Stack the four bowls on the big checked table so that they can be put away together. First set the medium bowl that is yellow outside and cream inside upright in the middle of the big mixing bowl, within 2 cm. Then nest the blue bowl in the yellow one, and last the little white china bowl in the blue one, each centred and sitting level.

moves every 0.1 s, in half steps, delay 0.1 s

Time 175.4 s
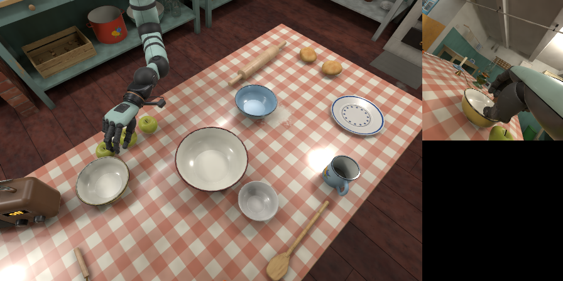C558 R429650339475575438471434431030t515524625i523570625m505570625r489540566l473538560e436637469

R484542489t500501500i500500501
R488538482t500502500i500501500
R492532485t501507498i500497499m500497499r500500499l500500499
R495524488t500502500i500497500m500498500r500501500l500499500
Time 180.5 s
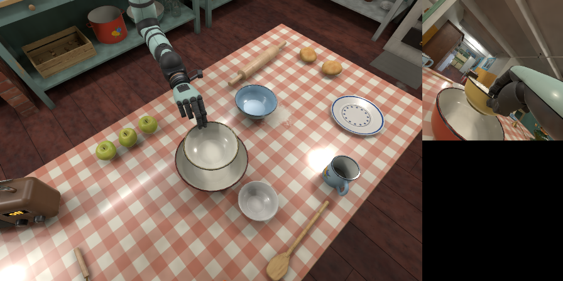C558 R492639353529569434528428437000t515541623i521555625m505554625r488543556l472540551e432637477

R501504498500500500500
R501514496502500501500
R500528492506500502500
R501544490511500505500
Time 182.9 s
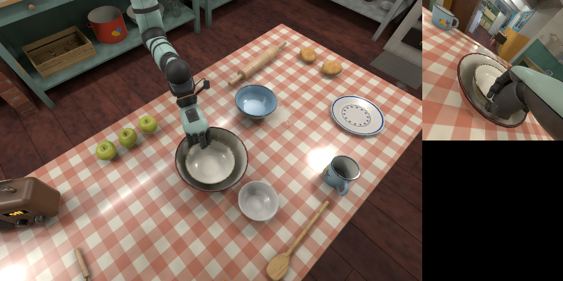C558 R493660350507598484540483410008t515534623i521558624m505557624r488543556l472541551e443635454

Rt500498501i500504501m500504501r500498507l501498506
R499494502t500499501i500504501
R498484506496500499500t500499501i500504501l500499506
R495472509489500495500m500502501r500499505l500499504
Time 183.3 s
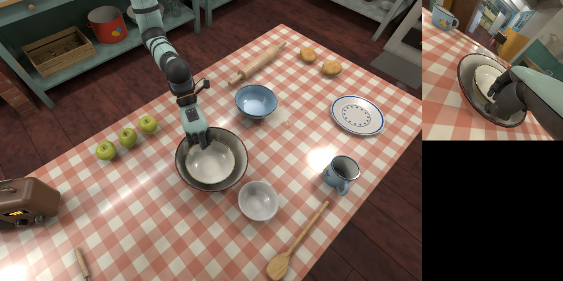C558 R493659350507598484540482410014t515532624i522561625m505561625r489541562l473539556e443635454

R494460513484500491500t500499500
R494456515476498489500t500498500i500502500m500502500
R498454514468496487500t500499500i500501500m500501500
R502458521468494487500t500498500i500503500m500502500
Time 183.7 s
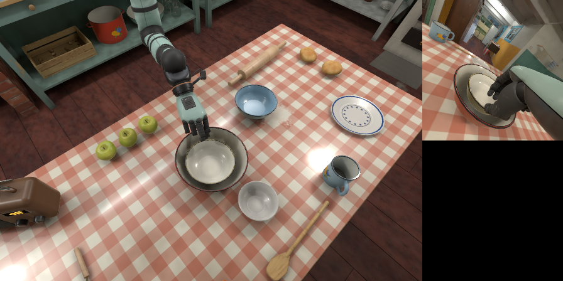C558 R492650352514594469539466415017t515531624i522563625m505563625r489540566l473538559e440637461

R508460529468488489500t500499500i500501500m500501500
R517472544471482492500t500497500i500503500m500503500
R524484557477476493500t500499500i500501500m500501500
R530496569481470493500t500497500i500503500m500503500
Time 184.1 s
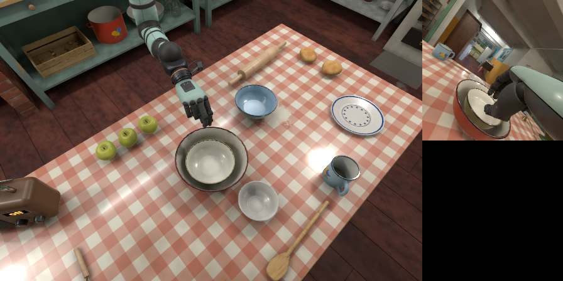C558 R495642360525583450544445429022t515529624i522565625m505565625r489540566l473538559e435637473

R536506579487466494500t500499500i500501500m500501500
R538510587491464493500t500497500i500502500m500502500
R536508593494464492500t500499500i500501500m500501500
R533508597496466491500t500498500i500502500m500502500
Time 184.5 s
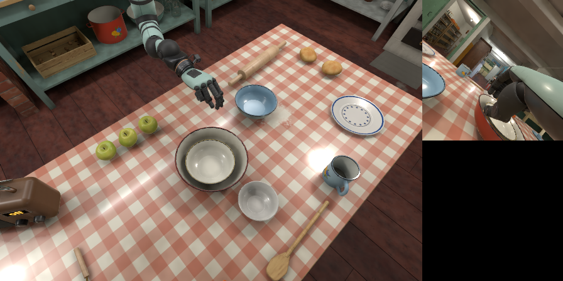C558 R503642378541577451557436448026t515526624i522567625m505567625r489540566l473538559e431637485

R531508596498466491500t500499500i500501500m500501500
R530510594500468492500t500498500i500502500m500502500
R527512589501472490500t500499500i500501500m500501500
R523514575503476490500t500499500i500501500m500501500
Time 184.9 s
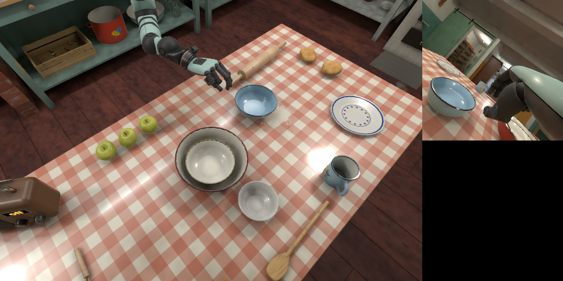C558 R511644400557573462563431464029t515525624i522569625m505569625r489540566l473538559e429635494

R521518560504480493500t500499500
R518518538502486494500
R514518518501492498500
R507512504
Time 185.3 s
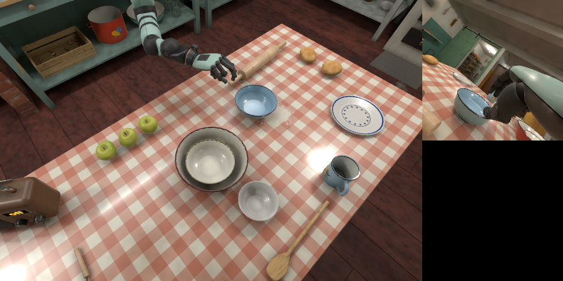C558 R516647412565570470564429472030t515524624i523570625m505570625r489540566l473538559e427633499

hold
hold
R501502498
R503508497501500498500
R508514494
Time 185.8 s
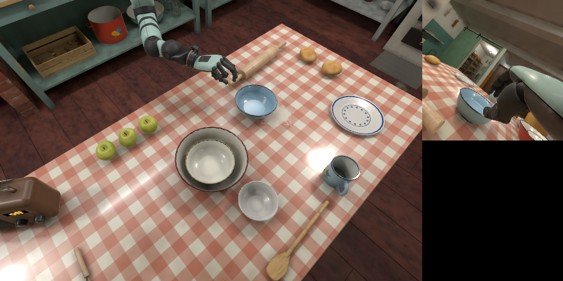C558 R516648412565570471564429472031t515524624i523570625m505570625r489540566l473538559e427634498

R513526489
R516536486500502500500t500501500i500499500m500499500
R518536486t501504500m500498500r500500499
R517532490t500501500m500499500r500501500
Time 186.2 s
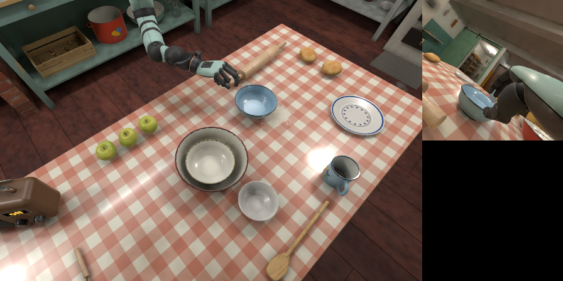C558 R519654409566570471563428471030t515524624i522570625m505570625r489540566l473538559e426634495

R515528492t500502500i500499500m500499500r500501500
R512524495t501508498i500496499m500496499r500500498l500500498
R509518496t500501500i500498500m500498500r500499500l500499500
R505512497t500505499i500498500m500497499l500500499
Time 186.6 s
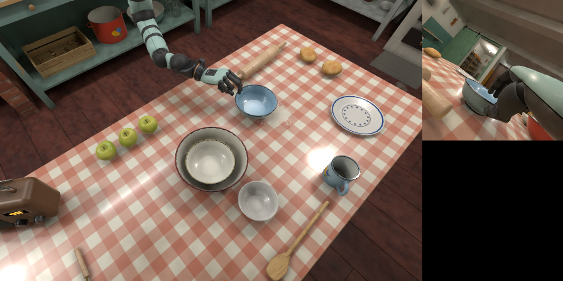C558 R522660407566570471563428471024t515528624i522568625m505567625r489541565l473538559e426635492

R502506499t499497501i500501501m500501501l500500501
Ri500500501
hold
R500500500
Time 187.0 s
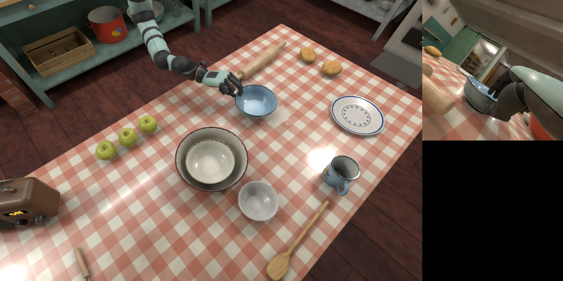C558 R523662407566570471563428471023t515528624i522567626m505566626r489540566l473538559e426635491

Rt500501500i500497499m500498499
Rt500505500i499493499m500494499
Rm500495500
Rt500504500m500496500
Rt500504500i500496500m500496500
Rt500504500i500496500m500495500
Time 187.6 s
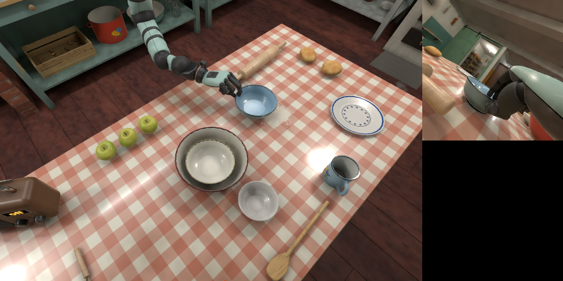C558 R523662407566570471563428471013t515533624i522560625m505561625r489540566l473538559e426635491

Rt500504500i500496500m500495500
Rt500504500i500495500m500501500
Rt500504500i500495500m500501500
Rt500505500i500500499
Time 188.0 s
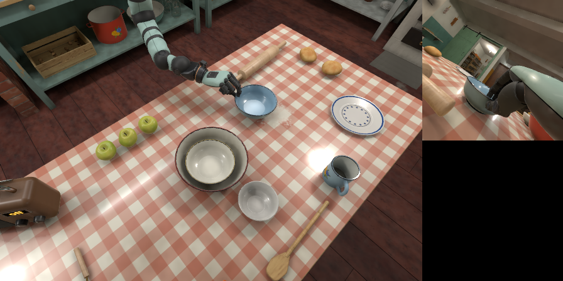C558 R523662407566570471563428471005t515537624i521556625m505558626r489540566l473538559e426635491

Rt501505498i500496498m500497498
Rt502517493i499489496m500490496r500501498l500500498
Rt504528486i498482493m500485493r500500497
Rt505533482i498480491m500484492r500500497l500500497
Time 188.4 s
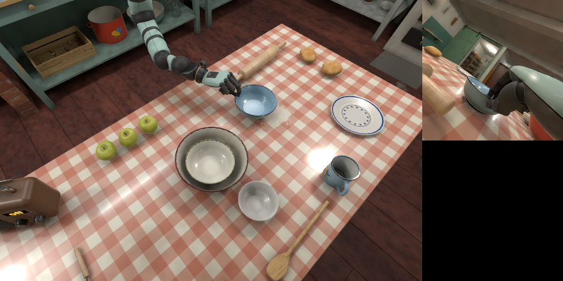C558 R523662407565570471563428471000t515540624i521555625m505557625r489540565l473538558e426635491

R500498500r500500497
R500488500i498480491m500485492r500500497l500500498
R500476500r500500497l500500498
R502454499r500501497l500500498
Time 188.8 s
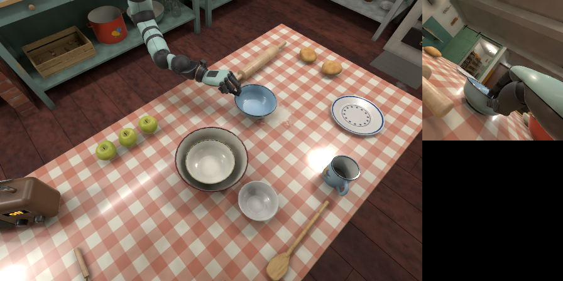C558 R523661407565570471564428471000t514542623i521555626m505556625r489540561l473538556e426635491

R504432495t506532482i498478489m500483491r500501497l500501498
R500420485501502498500t506534481i498477489m500482490l500501498
R495416474499508498500r500501498l500501498
R488424453497516497500l500501498
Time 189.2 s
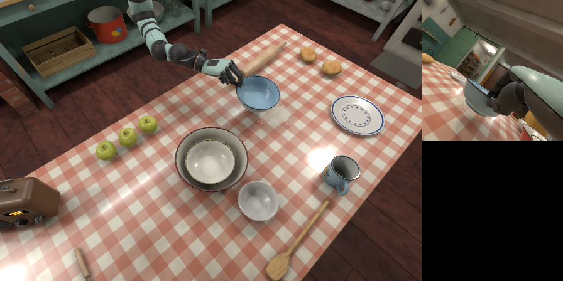C558 R523646405565570470563428470000t514542623i521555626m505556625r488541557l473538553e427635490

R481442434497522497500i498477488r500501499
R473464418497528497500
R467480410497532497500
R460492408499534498500
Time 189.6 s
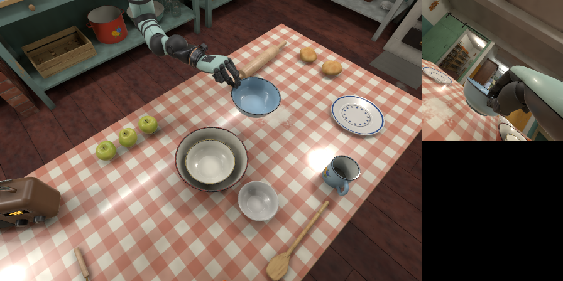C558 R518634389559568457556427460000t514542623i521554626m505556625r488542556l472539551e429636486

R453498408499536498500
R448500411498536499500
R445502416500536500500
R443504422500536500500
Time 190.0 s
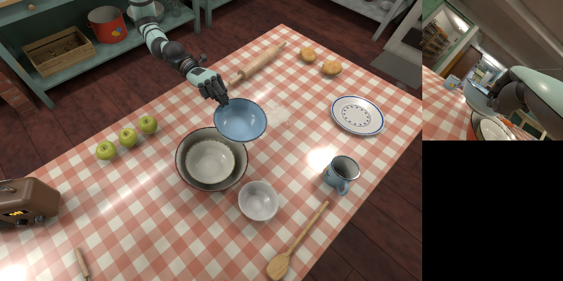C558 R507634368546568443542426447000t514542623i521554626m505556625r488542556l472539551e431637481

R443508430499534502500
R449512444499528502500
R461518460500520500500
R477520479500512500500
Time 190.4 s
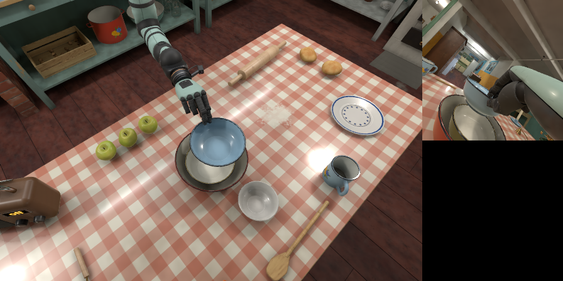C558 R494636353532568435530427438000t514542623i521554626m505556625r488542556l472539551e433637476

R490518491
hold
hold
hold
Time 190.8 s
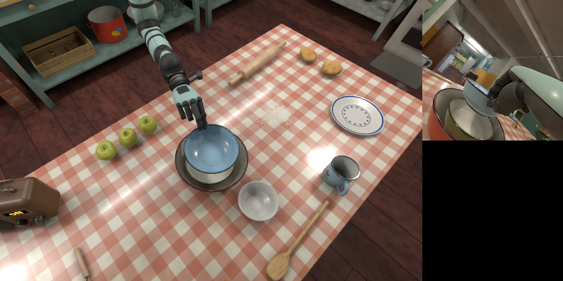C558 R492639351530569434528427437000t514542623i521554626m505556625r488542556l472539551e433637476

R500500500
R500502500500502500500
R498508499
R499520498499500502500
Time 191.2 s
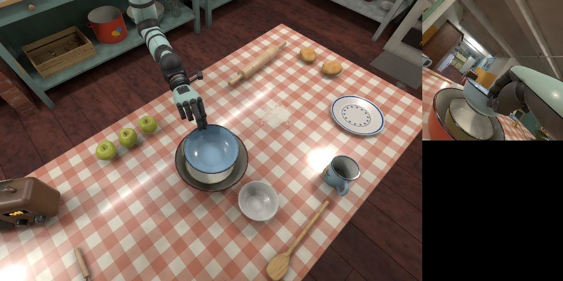C558 R492640351529569434527428437000t514542623i521554626m505556625r488542556l472539551e433637476

R497536495
R497548495503500503500
R499544496511500505500t507534481r500501499l500501499
R502534494518500509500
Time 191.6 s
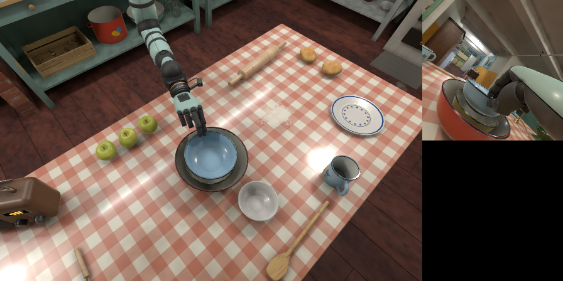C558 R492647351528570435529429436000t514542623i521554626m505556625r488542556l472539551e433637476

R502524494526502511500
R504520495532502513500
R504512495531500515500
R502510494531500515500
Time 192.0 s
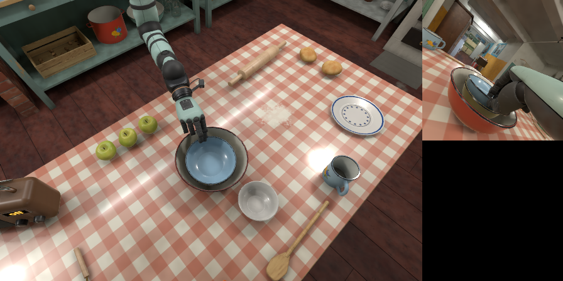C558 R492654350521584449533445423000t515541623i521554625m505555625r488543555l472540550e436637471

R501510496534500514500
R503508497532500513500t507535480m500485492
R501506498524500511500
R500506500514500508500t505528486i499484492m500490494
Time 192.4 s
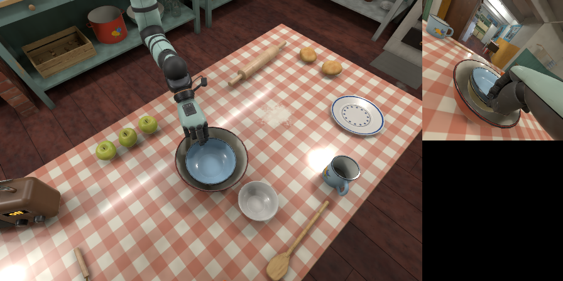C558 R492656350511596473538471412000t515541624i521553625m505554624r488543555l472540550e440637460

R500504500507500504500t502510497i500494498m500497499
R501502498t499500500i500501500m500501500
Rt500500499
R501500496i500501500m500502500
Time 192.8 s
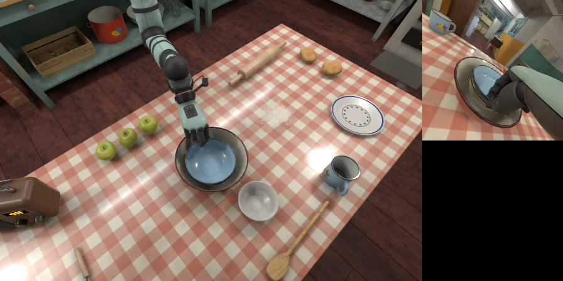C558 R492657350509597477539476411001t515538625i521554625m505555624r488543555l472540550e442636457

Rt500501499i500501500
R501498496t500499500i500503500m500503500
Rt500496500i501506500m500505501r500499503l500499503
Rt501495500m500504501r500497506l500499504
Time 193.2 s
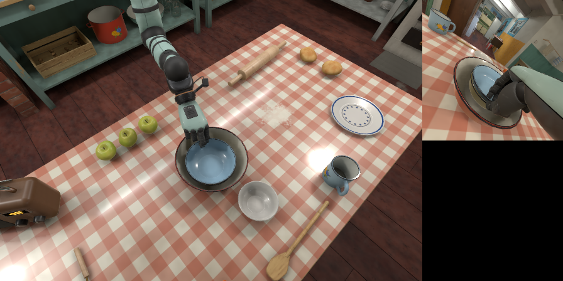C558 R492657349509597477539476411005t514536624i521556625m505557624r488543555l472540550e442636457

Rt501496500m500502501r500498507l500499504
Rt500498500m500501501r500498506l500499505
R500498500i500501500r500500505l500499504
R499492504498500499500r500500503l500499504
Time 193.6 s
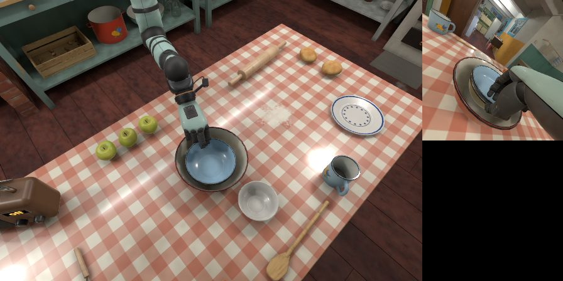C558 R492657349509597477539476411013t515532624i522560625m505561625r489540563l473538556e442636456

R498482508494500498500i500502500m500501500
R495470511491500495500
R495462509486500492500t500498500i500503500m500503500
R501460502479502488500
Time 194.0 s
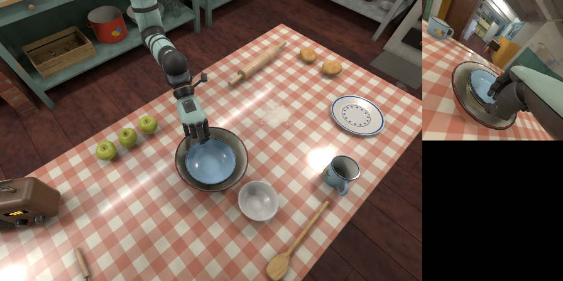C558 R491651350511595472538470413015t515532624i522562625m505562625r489540565l473538559e441636459

R513462491473504484500t500497500
R531472471475506485500t500497500i500502500m500502500
R548484453481510486500m500502500
R564494441487514488500t500498500i500502500m500503500
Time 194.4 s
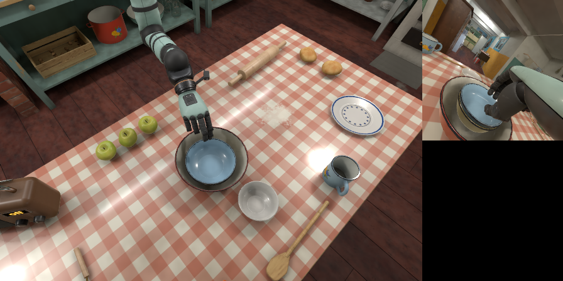C558 R495645347519588457532453418020t515529624i522564625m505564625r489540566l473538559e440637462

R573506440494516492500t500498500i500502500
R582510444497518495500t500498500i500502500m500502500
R586510452498520499500t500498500i500502500m500502500
R589510465499520504500t500498500i500502500m500502500
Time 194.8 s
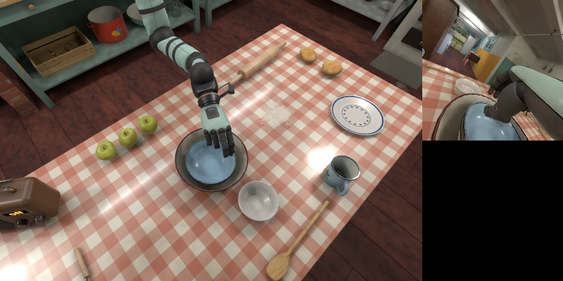C558 R513645332518584448517446418026t515526624i522567625m505567625r489540566l473538559e451633450

R586510476498520506500t500498500i500502500m500502500
R572512487498518508500
R554512492498514508500m500501500
R531514494498508506500
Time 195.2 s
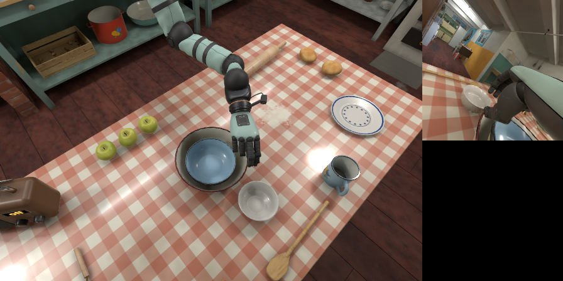C558 R529647327509583446509445417029t514525624i522569625m505569625r489540566l473538559e471624440

R512514495499504502500
R501510496
hold
hold
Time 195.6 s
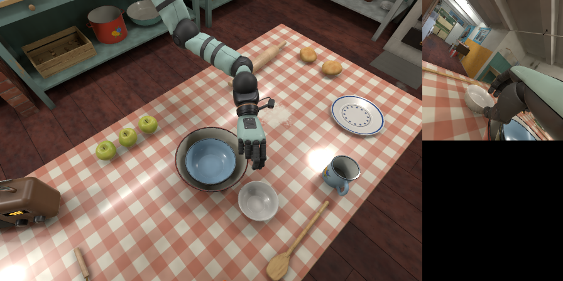C558 R532650326504583445506444417030t514524624i522569625m505570625r489540566l473538559e476620438

hold
R502506494
R501514488
R502524480
R501534475m500499500
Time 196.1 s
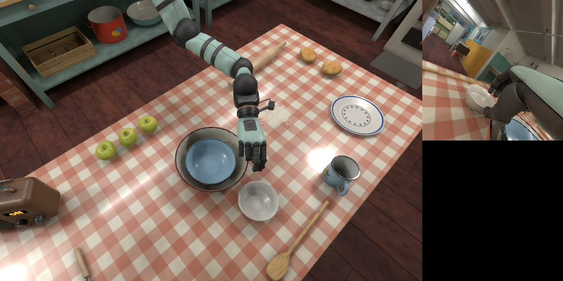C558 R533651325504583445506445417030t514524624i522569625m505570625r489540566l473538559e477620436

R501536475t501503500i500499500m500498499
R502532478t501500500m500499500
R501528482t501502500m500499500
R502524486t501510498i500495499m500495499r500500498l500500498
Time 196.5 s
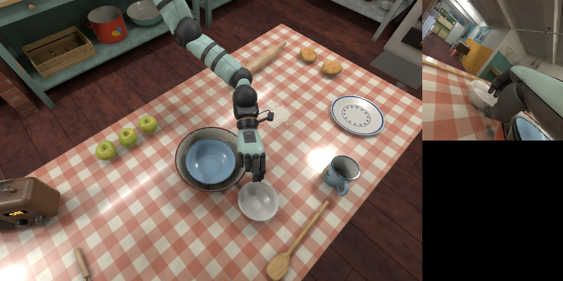C558 R533659319504583445506445417028t515526624i522569625m505568625r489540566l473538559e479616432

R501520490t500501500i500498500m500498500r500500501l500500501
R500512492t500505499i500497500m500497499r500499500l500499500
R499508498t501512497i500494499m500493498r500500498l500500498
Rt500498500i500501500m500500501r500500501l500500501
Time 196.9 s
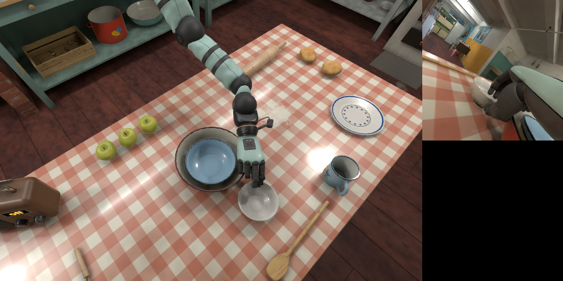C558 R533663317505583445506444417021t516530623i522566625m505566625r489540565l473538559e481613428

Rt499494502m500503502l500500501
Ri500504501m500505502
Rt499498501i500500501m500498500
Rt500504500i500497500m500494499
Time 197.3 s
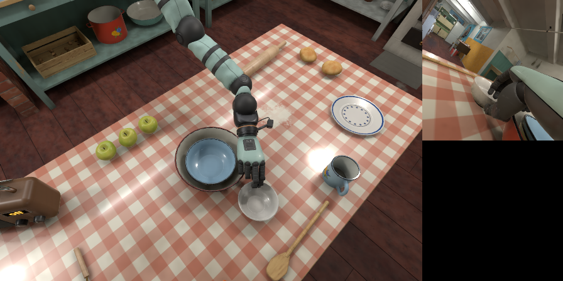C558 R533663317504583445506445417022t515529624i522566625m505566626r489540565l473537560e481613428

Rt500506500i500495500m500494500
Ri500495500m500495500
R498502499500500500500t500504500i500496500m500495500
Rt500504500i500495500m500500499
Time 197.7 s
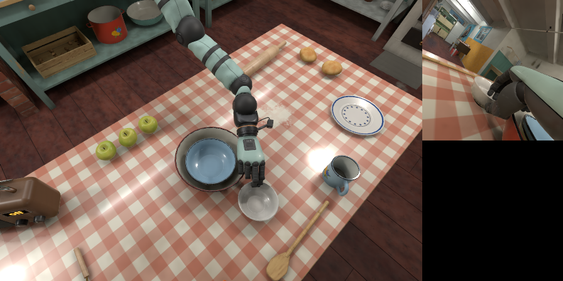C558 R533663317504583445506445417013t515533624i522562625m505560626r489540566l473537560e481613428

Rt500504500i500495500m500501500
Rt500504500i500495500
Rt500504500i500499500
Rt500504500
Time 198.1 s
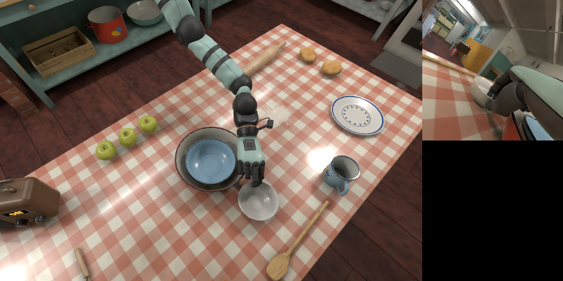C558 R533663317504583445507445417006t515538624i521557626m505560625r489540566l473537560e481612428

Rt501506498i500495498m500496498
R500502500500500500500t502519492i499486495m500489495r500500498l500500498
Rt505532482i498479491m500483491r500500497
Rt505535479i498478490m500483491l500500497
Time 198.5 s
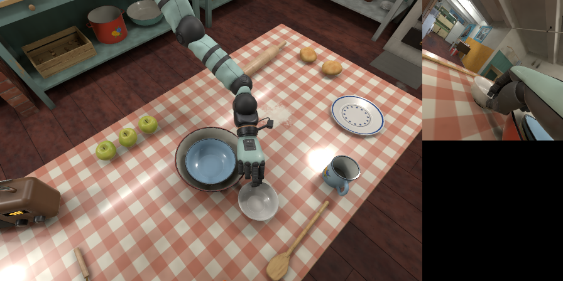C558 R533663317504583445507445417002t515541624i521557625m505558625r489541565l473537559e481612428

R499500502t505532483i498479491m500485492r500500497
R498490501496500499500t506534480i498477489m500483491r500500497l500500498
R499478502494500498500l500500498
R504456499488500499500t506528485i498481491m500486493r500500497l500500498
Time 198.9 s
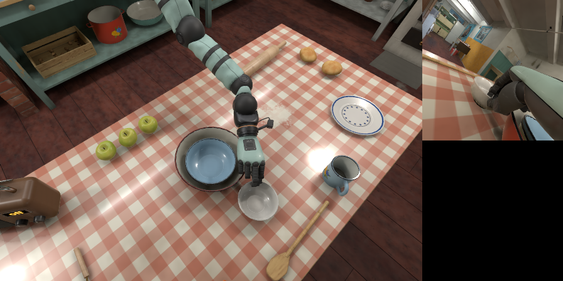C558 R533663317504583444507444417000t514542623i521556626m505557624r489541562l473537556e481613428

R505434497482498499500t505524489i499483493m500489495l500500498
R492426500478496496500t505526487i499482492m500487493r500501497l500501498
R474426503477496493500t505529484i498480491m500486492r500501497l500501498
R448446508481490493500t506533482i498478490m500484491l500501498
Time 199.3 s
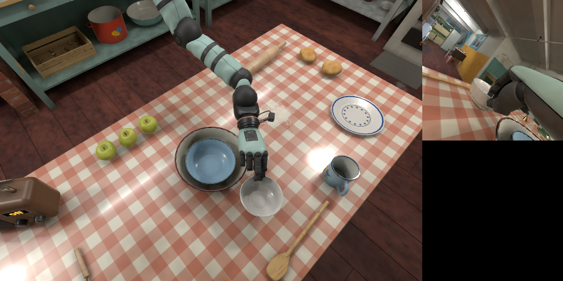C558 R533652316505577437507437423000t514542623i521556626m505558625r488541559l473537554e478617432

R425468514488484492500t506534481i498477489m500483491r500501498
R409488528493482494500l500501499
R409494543497480495500l500501499
R411496558499480498500
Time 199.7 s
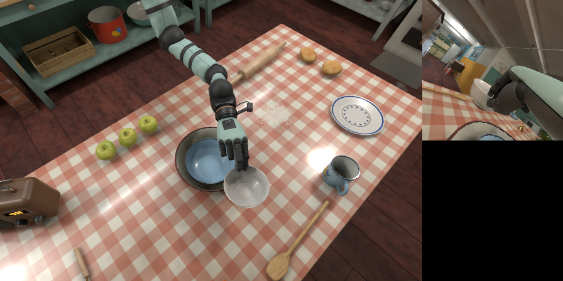C558 R521641319515569429510428431000t514542623i521556626m505557625r488542556l473539552e460629442

R419492567498480501500
R430488572497482503500
R441486571497486503500
R456492560497488503500
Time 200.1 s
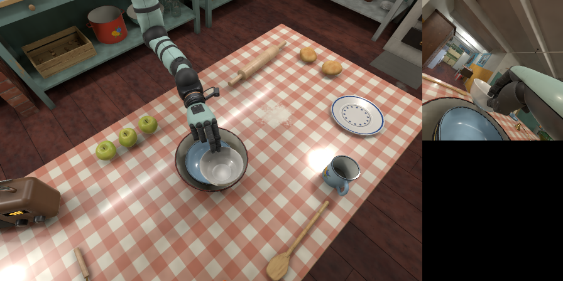C558 R500640335526569432521428434000t514542623i521556626m505557625r488543556l472539551e442636459

R468500547497492503500
R482506528499496502500
R492512512500498500500
hold
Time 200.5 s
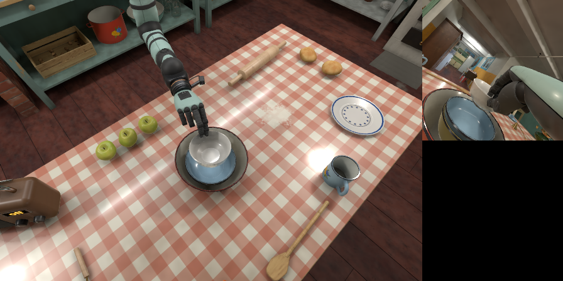C558 R493639346528569433527427437000t514542623i521556626m505557625r488543556l472539551e435637471

hold
R500500500
hold
Rt507533480i498476488l500501500
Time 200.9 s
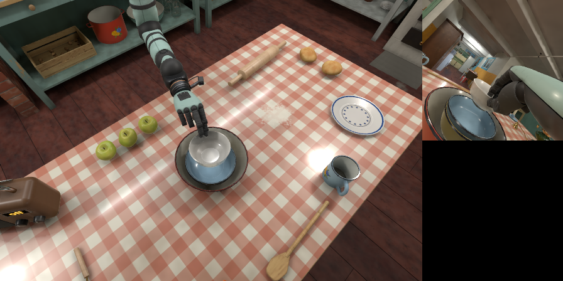C558 R493641346529569433527427437000t514542623i521556626m505557625r488543556l472539551e435637472

hold
R501504498500498500500
R501512496502498501500
R501524496505500504500
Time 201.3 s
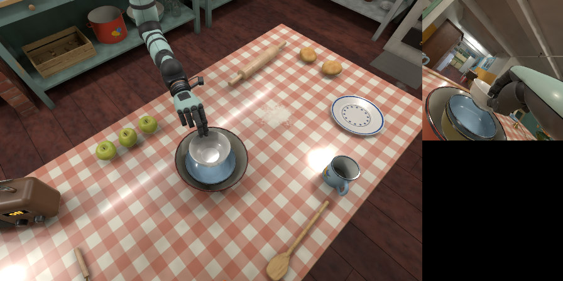C558 R493641346529569434528428437000t515542623i521556626m505557625r488543556l472540551e435637471

R504538495511500505500
R504540493517498507500t507533482
R504532493524500511500
R502524494530500513500
